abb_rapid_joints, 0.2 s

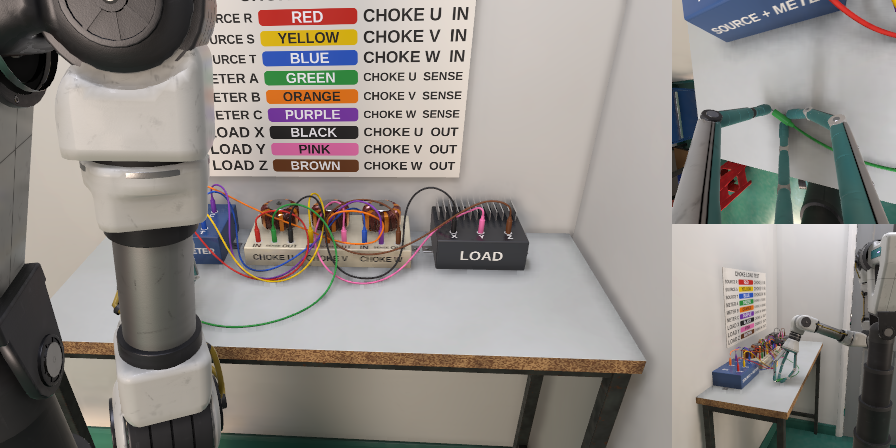R joints -9 -5 -17 118 5 -88 152, 438 -50 16, 31 30 -90, -65 -62 -44, 21, tips 0 -29 199, 10 5 200, -10 5 200. Torso joints 541. Base. Camera -383 -293 616, 86 -10 -50, -14 -99 -3
MoveAbsJ [-8.8,-5.3,-16.9,117.5,4.6,-87.8,151.5], vmax, fine, tool0;
g_MoveTo 21.4;
Set_thumb [0.0,-29.0,199.5];
Set_index [9.9,5.3,200.0];
Set_middle [-9.7,5.5,199.8];
Set_torso [540.7];
Set_base [0.0,0.0,0.0];

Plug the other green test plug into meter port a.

MoveAbsJ [-13.2,-4.2,-14.1,120.2,10.0,-79.9,148.0], vmax, fine, tool0;
g_MoveTo 20.7;
Set_thumb [0.0,-28.9,199.5];
Set_index [9.5,5.9,199.7];
Set_middle [-9.9,5.1,200.3];
Set_base [0.1,0.0,0.0];
